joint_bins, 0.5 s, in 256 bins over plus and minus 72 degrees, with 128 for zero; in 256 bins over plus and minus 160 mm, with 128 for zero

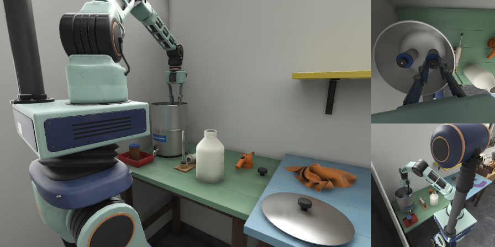R joints -47 50 -31 79 27 59 166, 550 279 267, 0 0 -100, 42 -91 0, 28. Torso joints 434. Base. Camera -176 -486 388, 71 68 -20, 69 -72 -1

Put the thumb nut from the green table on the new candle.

128 128 128 129 129 128 130 71 128 128 128 128
